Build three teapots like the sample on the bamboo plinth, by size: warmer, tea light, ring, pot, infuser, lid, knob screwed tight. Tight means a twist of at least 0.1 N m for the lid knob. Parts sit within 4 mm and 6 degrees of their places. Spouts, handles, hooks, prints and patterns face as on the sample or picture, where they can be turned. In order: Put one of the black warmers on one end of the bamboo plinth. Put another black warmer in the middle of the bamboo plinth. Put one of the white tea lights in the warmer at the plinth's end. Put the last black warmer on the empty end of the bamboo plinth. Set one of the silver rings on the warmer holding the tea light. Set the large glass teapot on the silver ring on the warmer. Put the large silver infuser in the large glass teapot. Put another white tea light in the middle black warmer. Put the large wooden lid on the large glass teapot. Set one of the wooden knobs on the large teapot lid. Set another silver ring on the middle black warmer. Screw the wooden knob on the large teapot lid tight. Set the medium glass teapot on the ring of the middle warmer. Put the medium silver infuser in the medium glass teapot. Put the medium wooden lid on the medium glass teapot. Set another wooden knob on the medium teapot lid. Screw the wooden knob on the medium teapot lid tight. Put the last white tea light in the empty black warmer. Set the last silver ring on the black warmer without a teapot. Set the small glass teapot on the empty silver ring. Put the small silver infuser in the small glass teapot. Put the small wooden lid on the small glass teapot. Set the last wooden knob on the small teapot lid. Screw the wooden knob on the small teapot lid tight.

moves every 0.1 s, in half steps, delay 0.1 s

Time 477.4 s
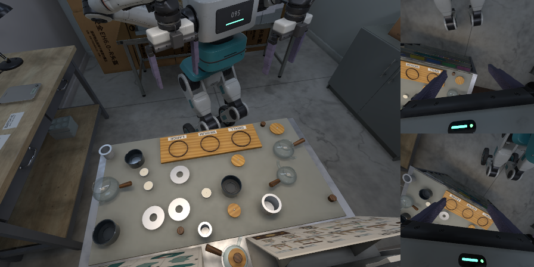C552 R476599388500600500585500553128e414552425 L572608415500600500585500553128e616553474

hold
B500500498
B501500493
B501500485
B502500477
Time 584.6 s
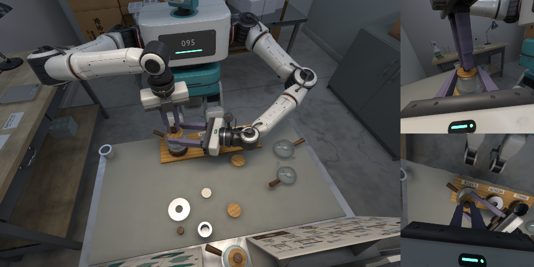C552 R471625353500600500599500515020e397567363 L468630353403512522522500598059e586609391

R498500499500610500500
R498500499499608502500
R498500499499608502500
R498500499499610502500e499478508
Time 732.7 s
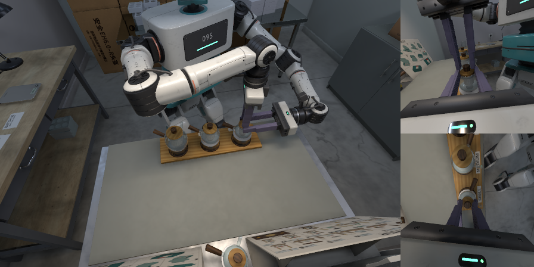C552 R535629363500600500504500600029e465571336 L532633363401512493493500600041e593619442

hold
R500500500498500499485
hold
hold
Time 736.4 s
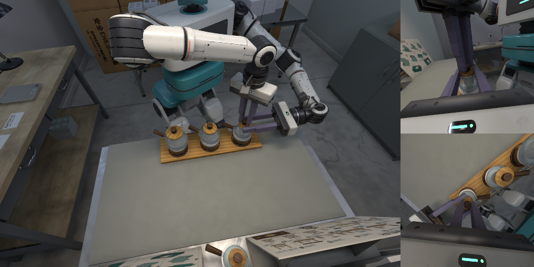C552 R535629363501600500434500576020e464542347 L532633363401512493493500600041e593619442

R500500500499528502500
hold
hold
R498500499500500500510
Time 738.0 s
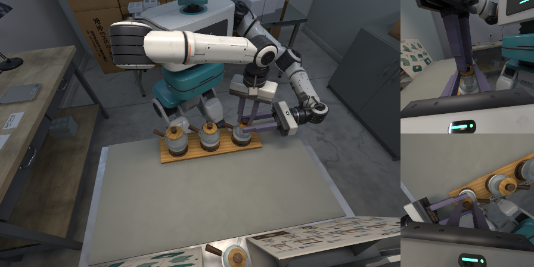C552 R535629363500600500405500532029e464547344 L532633363401512493493500600041e593619442

R500502500500398500500
R500500500500398500500
R500500500500398500500
R500500500500398500500
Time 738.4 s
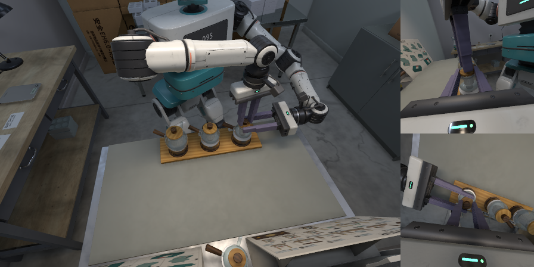C552 R535629363500600500410500456029e464552342 L532633363401512493493500600041e593619442

R499500502500398500500
R500500500500398500500e498514493
R500500500502398501500
R500500500500400500500
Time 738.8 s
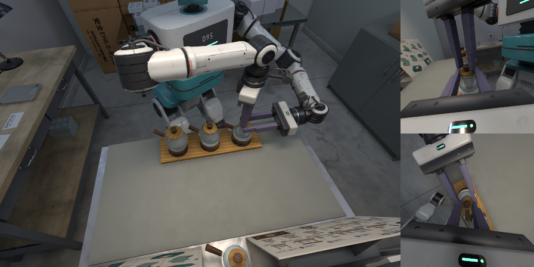C552 R535629363500600500466500406029e464556340 L532633363401512493493500600041e593619442

R500500500500400500500
R500500500500398500500
R500500500500398500500
R500502500500398500500e501512496
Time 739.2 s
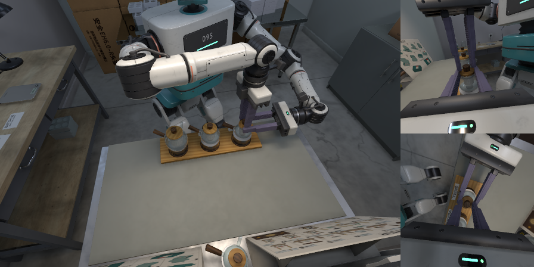C552 R535629363500600500540500409029e464561338 L532633363401512493493500600041e593619442

R500502500500398500500
R500500500502398501500
R500500500502398501500
R502500501500398500500
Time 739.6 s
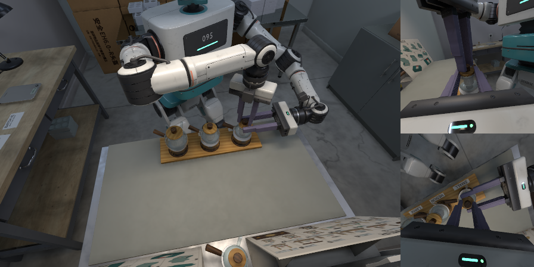C552 R535629363500600500593500463029e464564337 L532633363401512493493500600041e593619442

R500500500500398500500
R499500502500398500500e503508499
R500500500500398500500
R500500500500398500500
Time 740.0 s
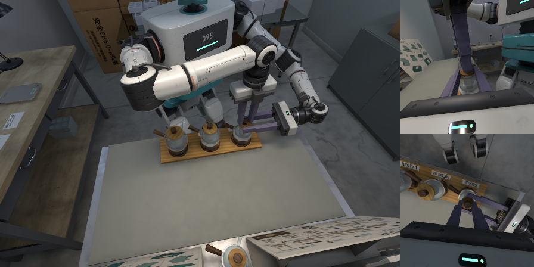C552 R535629363500600500593500538029e464567336 L532633363401512493493500600041e593619442

R500502500500398500500
R500502500500398500500
R500500500500398500500
R500500500500414500500e502502501
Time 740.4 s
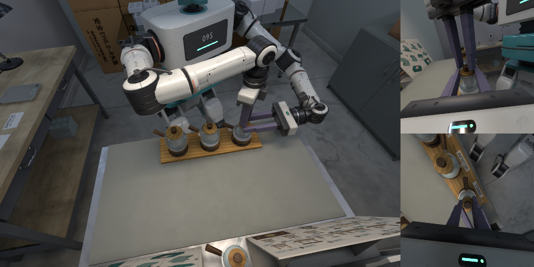C552 R535629363500600500540500592029e465570336 L532633363401512493493500600041e593619442

R500500500500454500500
R500500500
hold
R500500500498500499485
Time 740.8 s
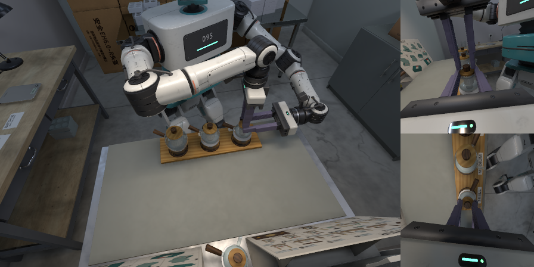C552 R535629363500600501501500600029e465571336 L532633363401512493493500600041e593619442

hold
hold
hold
hold
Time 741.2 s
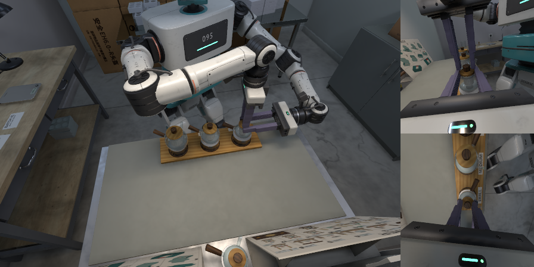C552 R535629363500600500501500600025e465570336 L532633363401512493493500600041e593619442

hold
R500500500500504500500
R500500500500536500492
R501500498500578500500
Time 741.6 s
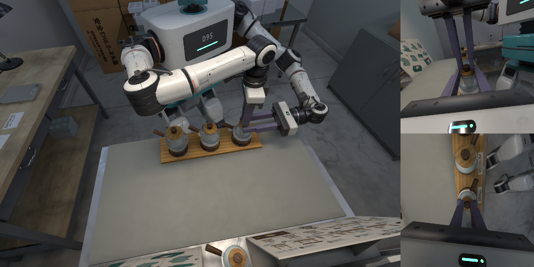C552 R535629363500600500506500600020e465570336 L532633363401512493493500600041e593619442

R501502498500602500500
R501502498500606500500
R499500497500608500500
R499500497500608500500e495482503
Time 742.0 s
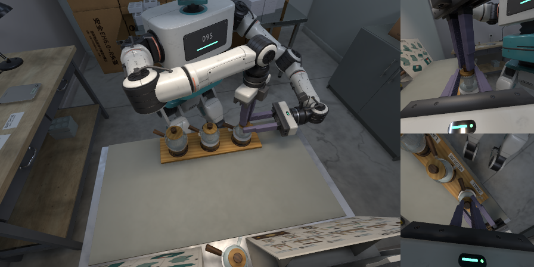C552 R535629363500600500572500569020e465569336 L532633363401512493493500600041e593619442

R499500497500608500500
R501502498500608500500
R501502498500606500500
R499502497500606500500
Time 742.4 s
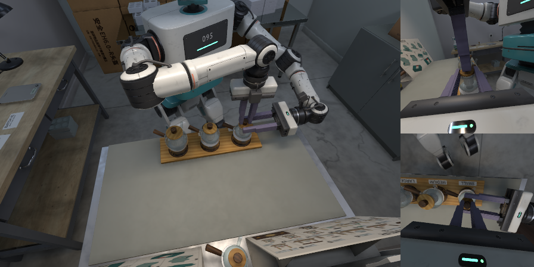C552 R535629363500600500600500496020e465566337 L532633363401512493493500600041e593619442

R499502497500608500500e494478504
R499502497500608500500
R499502497499608502500
R499500497499608502500
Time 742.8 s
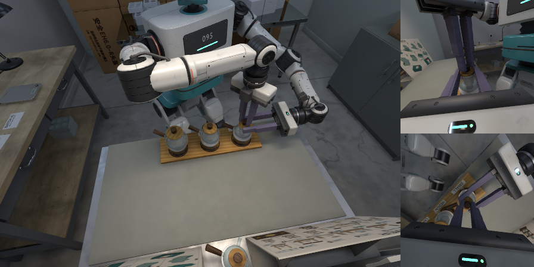C552 R535629363500600500566500425020e464562338 L532633363401512493493500600041e593619442

R496500499500606500500
R496502499500606500500
R498502499502608501500
R499502497501608503500e501478509
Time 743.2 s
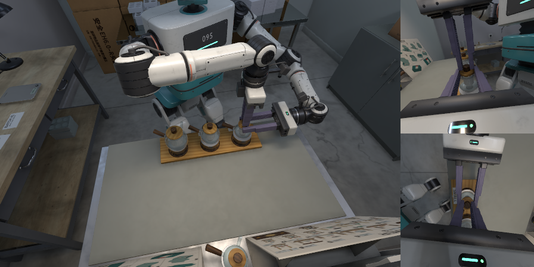C552 R535629363501600500491500400020e464559339 L532633363401512493493500600041e593619442

R498502499499608502500
R498502499500608500500
R498502499500606500500
R498502499500604500500
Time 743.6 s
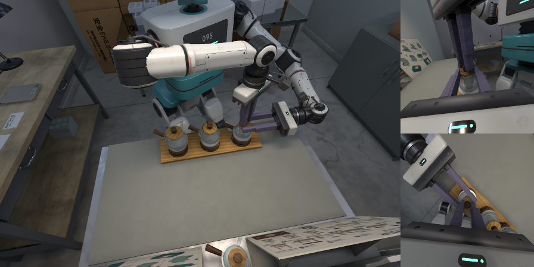C552 R535629363500600500416500445020e463553341 L532633363401512494494500600041e593619442

R498500499499580502500e501478511
R500500500499546502500
R501500498500520500500
R501500498500508500500
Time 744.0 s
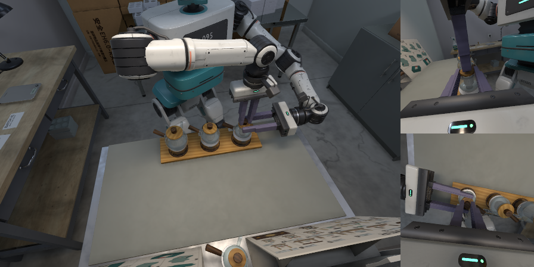C552 R535629363500600500402500480020e464550342 L532633363401512494494500600041e593619442

hold
hold
R498500499500502500511 L500500500500498500511
hold
hold
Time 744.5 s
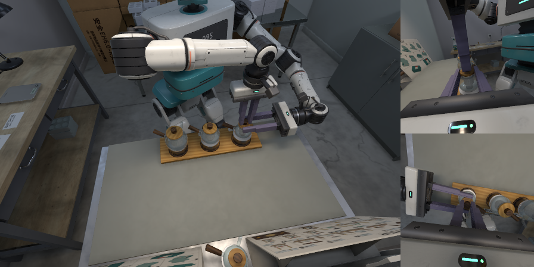C552 R535629363500600500402500482020e463550342 L532633363401512494494500600041e593619442

L503500499
hold
R502500501
hold
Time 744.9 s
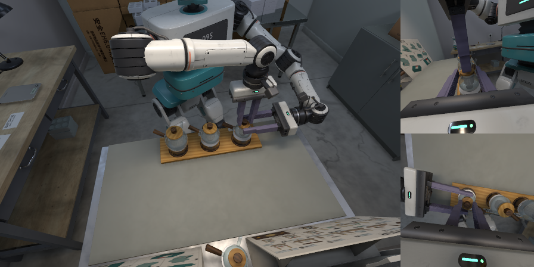C552 R535629363500600500402500483031e463550342 L532633363401512493493500600052e593619442

hold
hold
R500478500 L515494501
R498450499 L528488503
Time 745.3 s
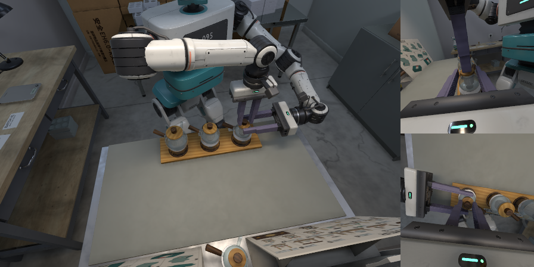C552 R535629363500600500401500483031e463550342 L532633363401512493493500600052e593619442

R496422499 L535482503
R489408496500500500520 L537480504
R464412488 L545470504
R437430479 L552460503500500500520
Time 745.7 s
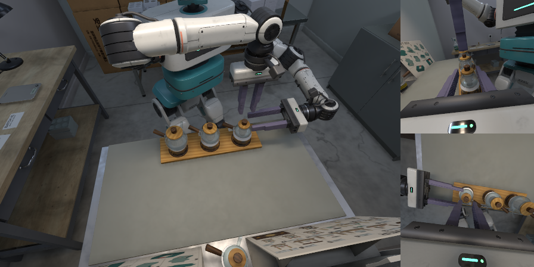C552 R533612362500600500402500483031e460545344 L540629364401512493493500600052e594617442

R418460473 L554458503
R415486471 L551460504
R434508478 L539468503
R460520487 L527478501
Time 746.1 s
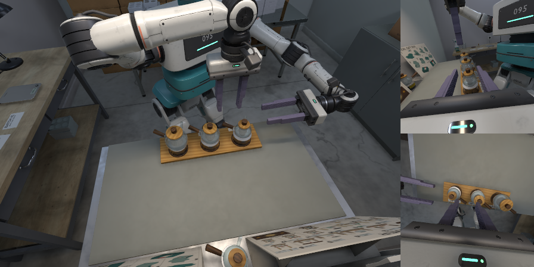C552 R516604356501600500402501483051e444543342 L552620364401512493493500600069e597611441

R483516494e485502499 L515490501
hold
hold
hold
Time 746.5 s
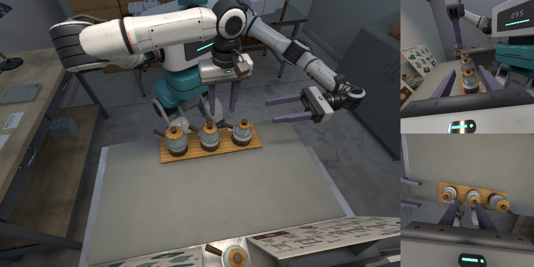C552 R512607355500600500402500483051e438544341 L554618365401512493493500600072e597609440

hold
hold
hold
hold
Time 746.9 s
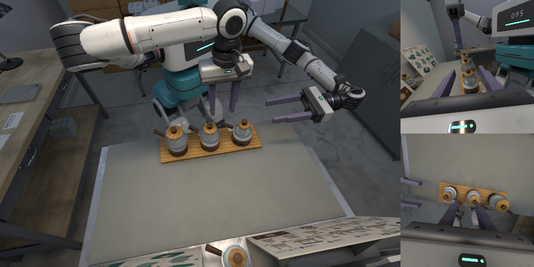C552 R512607355500600500402500483051e439544341 L554618365401512493493500600072e597609440

hold
hold
hold
hold
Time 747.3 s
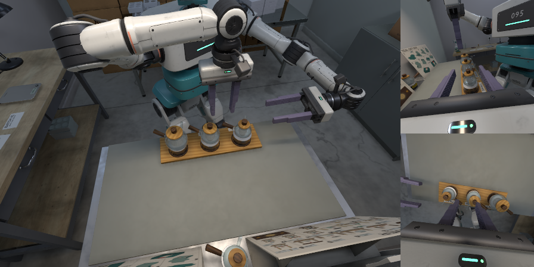C552 R512607355500600500402500483051e439544341 L554618365401512493493500600072e597609440

done
